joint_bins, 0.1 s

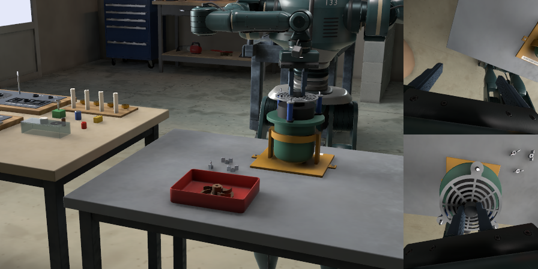R joints 90 19 -88 104 -89 93 72, 395 -14 225, 0 0 -100, 22 -98 0, 24. L joints 18 110 -7 128 112 -87 33, 299 373 310, 0 0 -100, 0 -100 0, 110. Torso joints 426. Base. Camera 2080 114 599, -93 -23 -29, -24 97 0

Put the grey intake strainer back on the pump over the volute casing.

128 128 128 128 128 128 128 120 128 128 128 128 128 128 128 255 128 128 128 128
